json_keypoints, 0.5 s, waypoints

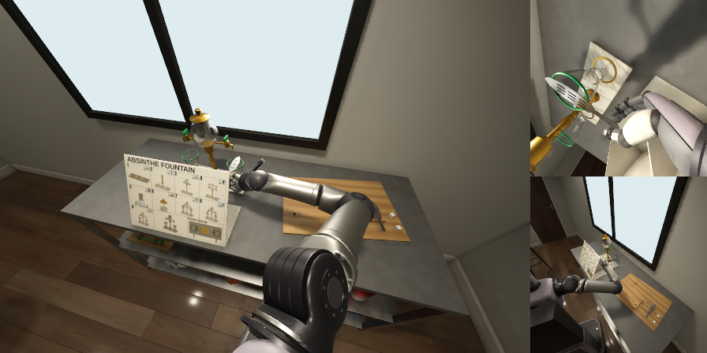R 470 -448 149, 99 -13 -2, -2 1 -100, 19, tips 13 24 104, 19 58 106, 6 54 105, -8 35 51. Base. Head -61 46. Camera 88 -74 682, 34 -61 -72, -88 -48 0
{"arm": {"points": [351.0, -432.9, 150.9, 470.3, -448.6, 168.3, 469.6, -448.2, 129.0], "thumb": [12.7, 23.9, 104.2], "index": [19.0, 57.5, 106.0], "middle": [5.8, 54.1, 105.1], "ring": [-8.3, 34.6, 51.0]}, "base": [0.0, 0.0, 0.000], "head": [-1.069, 0.799]}

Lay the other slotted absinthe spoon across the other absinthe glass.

{"arm": {"points": [337.8, -430.9, 151.2, 457.1, -446.7, 168.5, 456.5, -446.2, 129.4], "thumb": [12.8, 23.5, 104.1], "index": [19.5, 54.9, 105.3], "middle": [5.8, 54.0, 105.0], "ring": [-8.3, 33.9, 55.3]}}
